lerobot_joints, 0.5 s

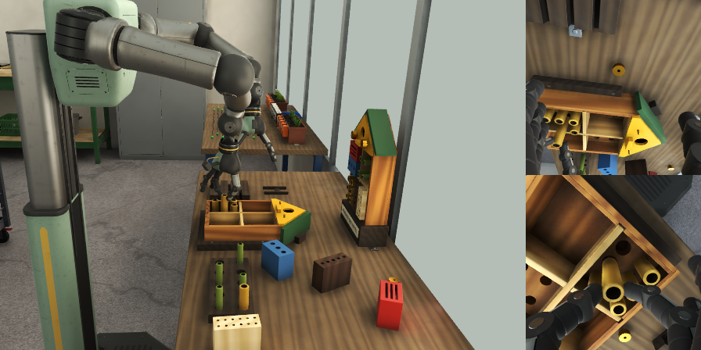R joints 80 12 -109 100 -67 -10 41, 403 5 119, -6 6 -100, -71 69 8, 17, tips 0 -18 144, 23 78 145, 0 16 146, -23 79 145. L joints 88 51 -110 104 -55 4 -35, 504 200 181, 2 -31 -95, 100 6 0, 126, tips 0 75 145, 23 -74 147, 0 -74 147, -23 -74 147. Torso joints 904. Base. Camera 380 -1327 659, 10 94 -33, 100 -9 4
{"right_j1.pos": 79.8, "right_j2.pos": 11.9, "right_j3.pos": -109.3, "right_j4.pos": 99.7, "right_j5.pos": -67.2, "right_j6.pos": -9.9, "right_j7.pos": 40.7, "right_grip.pos": 13, "right_thumb_x.pos": 0.0, "right_thumb_y.pos": -18.3, "right_thumb_z.pos": 144.1, "right_index_x.pos": 23.0, "right_index_y.pos": 77.6, "right_index_z.pos": 144.7, "right_middle_x.pos": 0.0, "right_middle_y.pos": 16.2, "right_middle_z.pos": 145.6, "right_ring_x.pos": -23.0, "right_ring_y.pos": 79.0, "right_ring_z.pos": 145.0, "left_j1.pos": 88.0, "left_j2.pos": 50.6, "left_j3.pos": -109.5, "left_j4.pos": 103.8, "left_j5.pos": -55.1, "left_j6.pos": 4.0, "left_j7.pos": -34.6, "left_grip.pos": 100, "left_thumb_x.pos": 0.0, "left_thumb_y.pos": 75.4, "left_thumb_z.pos": 144.8, "left_index_x.pos": 23.0, "left_index_y.pos": -74.0, "left_index_z.pos": 147.0, "left_middle_x.pos": 0.0, "left_middle_y.pos": -74.5, "left_middle_z.pos": 146.9, "left_ring_x.pos": -23.0, "left_ring_y.pos": -74.0, "left_ring_z.pos": 146.7, "t1.pos": 903.5, "forward.pos": 0.0, "left.pos": 0.0, "turn_left.pos": 0.0}

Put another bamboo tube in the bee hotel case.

{"right_j1.pos": 78.7, "right_j2.pos": 11.5, "right_j3.pos": -110.1, "right_j4.pos": 98.6, "right_j5.pos": -66.3, "right_j6.pos": -11.2, "right_j7.pos": 40.0, "right_grip.pos": 1, "right_thumb_x.pos": 0.0, "right_thumb_y.pos": -10.0, "right_thumb_z.pos": 140.8, "right_index_x.pos": 23.0, "right_index_y.pos": 77.6, "right_index_z.pos": 144.6, "right_middle_x.pos": 0.0, "right_middle_y.pos": 2.6, "right_middle_z.pos": 140.6, "right_ring_x.pos": -23.0, "right_ring_y.pos": 79.4, "right_ring_z.pos": 144.8, "left_j1.pos": 88.1, "left_j2.pos": 50.6, "left_j3.pos": -109.5, "left_j4.pos": 103.8, "left_j5.pos": -55.1, "left_j6.pos": 4.0, "left_j7.pos": -34.6, "left_grip.pos": 100, "left_thumb_x.pos": 0.0, "left_thumb_y.pos": 75.8, "left_thumb_z.pos": 144.6, "left_index_x.pos": 23.0, "left_index_y.pos": -73.3, "left_index_z.pos": 147.2, "left_middle_x.pos": 0.0, "left_middle_y.pos": -74.3, "left_middle_z.pos": 146.9, "left_ring_x.pos": -23.0, "left_ring_y.pos": -73.9, "left_ring_z.pos": 146.9, "t1.pos": 903.5, "forward.pos": 0.0, "left.pos": -0.1, "turn_left.pos": 0.0}
